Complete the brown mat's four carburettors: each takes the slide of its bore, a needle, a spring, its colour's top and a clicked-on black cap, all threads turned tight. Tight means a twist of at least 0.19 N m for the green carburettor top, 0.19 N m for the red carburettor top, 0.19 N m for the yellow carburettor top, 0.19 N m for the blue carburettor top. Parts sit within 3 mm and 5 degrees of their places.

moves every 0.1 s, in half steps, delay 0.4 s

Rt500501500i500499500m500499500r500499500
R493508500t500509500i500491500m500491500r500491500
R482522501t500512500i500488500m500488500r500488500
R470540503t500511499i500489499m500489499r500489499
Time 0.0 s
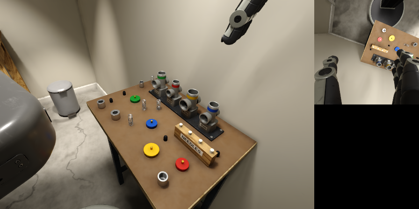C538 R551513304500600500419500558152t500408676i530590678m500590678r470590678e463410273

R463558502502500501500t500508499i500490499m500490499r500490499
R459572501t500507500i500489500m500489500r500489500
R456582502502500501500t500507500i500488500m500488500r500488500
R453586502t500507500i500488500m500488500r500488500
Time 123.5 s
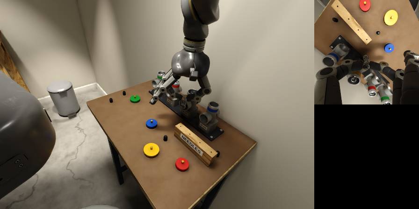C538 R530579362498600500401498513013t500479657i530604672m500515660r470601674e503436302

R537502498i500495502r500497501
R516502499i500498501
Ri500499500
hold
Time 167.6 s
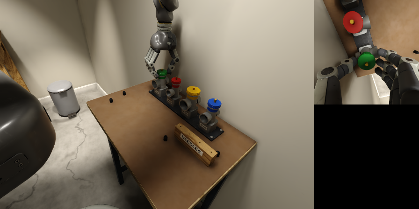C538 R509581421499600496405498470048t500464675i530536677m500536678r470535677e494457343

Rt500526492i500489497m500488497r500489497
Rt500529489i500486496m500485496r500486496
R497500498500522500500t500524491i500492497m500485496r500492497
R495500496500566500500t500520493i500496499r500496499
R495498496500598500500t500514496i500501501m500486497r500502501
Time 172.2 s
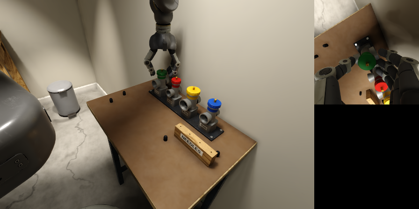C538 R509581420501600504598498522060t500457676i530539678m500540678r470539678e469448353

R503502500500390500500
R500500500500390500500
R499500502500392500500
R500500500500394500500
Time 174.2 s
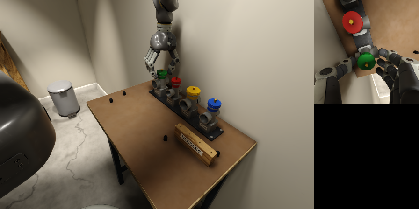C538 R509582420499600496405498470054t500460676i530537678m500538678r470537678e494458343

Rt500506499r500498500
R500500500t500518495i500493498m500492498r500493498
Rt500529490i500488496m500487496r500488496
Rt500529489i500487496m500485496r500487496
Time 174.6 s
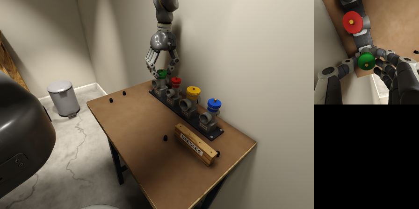C538 R509581421499600496405498470046t500464676i530532678m500534678r470532678e494458343

R496498499500516500500t500526491i500490498m500481496r500490498
R494498498500558500500t500520493i500496500m500483496r500497500
R495498496500594500500t500515495i500501501m500485497r500502501
R495498496500606500500t500511497i500503501m500488498r500505502
R494498498500606500500t500506499i500506502m500490499r500507502
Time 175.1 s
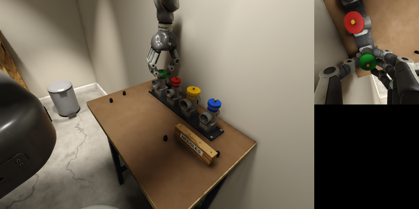C538 R510582421499600496405498470042t500470675i530522675m500536678r470521675e495458343

R494498498500608500500t500503500i500506502m500491499r500507502
R497498498498610499500t500502500i500506502m500492499
R497498498498608499500m500493499r500504501
R497500498500606500500t500503499
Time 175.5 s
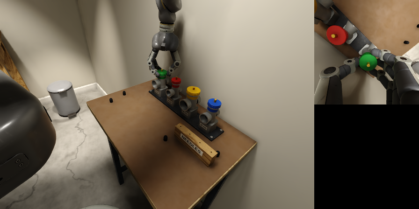C538 R510582420497600497404498528042t500470675i530520675m500536678r470520675e492456344

R497500498500606500500m500492498
R496500499500606500500t500504499r500499500
R496500499500606500500t500506499i500499500m500491499
R496500499500608500500t500507498i500499499m500491498
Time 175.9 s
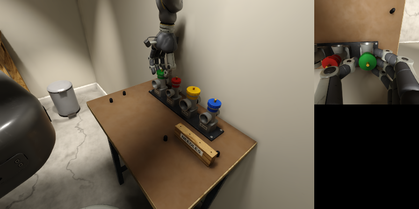C538 R509582420495600499455498590044t500468676i530527678m500535678r470527677e487453345

R497500500500608500500
R497500500500608500500t500506499m500491499r500499500
R497500500500610500500t500504499m500492499e458496519
R499498502500612500500
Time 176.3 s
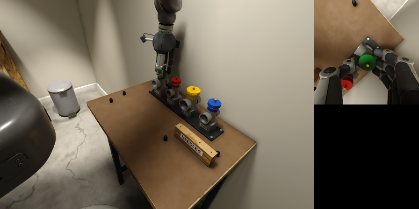C538 R509582420496600503534498594044t500468676i530528678m500535678r470527677e480450348

R499500502499612502500r500501500
R498500503499612502500t500503499
R498500503500612500500i500501501
R500500503498612499500
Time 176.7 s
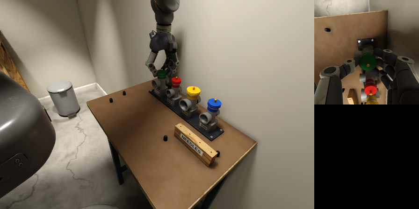C538 R508582420501600505596498528043t500469676i530526677m500536679r470526677e469448353

R500500503498614499500t500504499m500490498
R500500503500618500500t500505499i500499500m500491498r500499500
R502500501500614500500
R500500503500576500500
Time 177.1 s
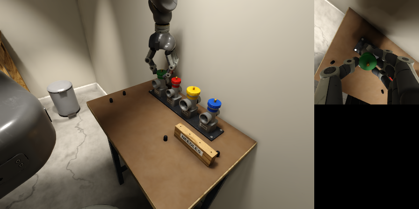C538 R508582421503600503589499455044t500468676i530527677m500535679r470527677e461450357

R499500502500530500500m500493499
Rt500504499i500501500r500501500
Rt500503499
Rt500502500m500494499
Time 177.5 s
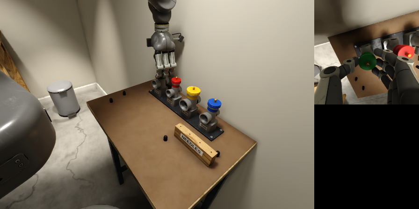C538 R509582421504600499523498403043t500468676i530527678m500534679r470527677e450455363

R498500499500496500500t500501500m500497500
R500500497500490500500t500499500m500501500
R500500497500454500500t500498500i500501500m500502500r500501500
R499500494500410500500t500497500i500503500m500503500r500503500
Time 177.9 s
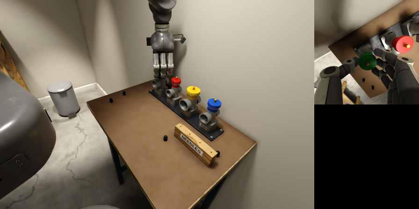C538 R509582421504600498509498400043t500468676i530527678m500535679r470527677e449457364

R502498494501388498500t500496500i500504500m500504500r500504500
R502498497500384500500t500492499i500511500m500507499r500511500
R501500498500384500500m500503499
R500500500502384501500m500500499
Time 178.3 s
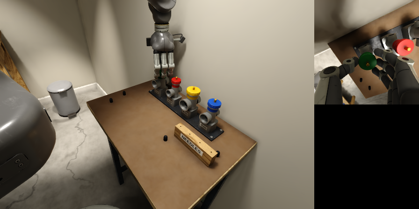C538 R508582421504600499525498403047t500466676i530528678m500537679r470528677e450455363

R501498498502386501500t500497500
R502498497500388500500r500502500
R501500498500390500500e557500475
R502500501500390500500
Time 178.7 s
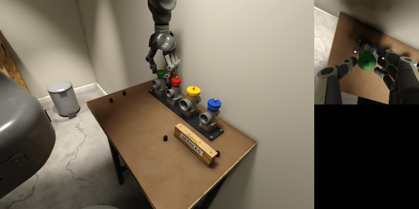C538 R509582420504600503590498457058t500460676i530537678m500542678r470536678e460450357

R503500500500390500500
R500498500499390502500
R500500500499392502500
R503502500500394500500
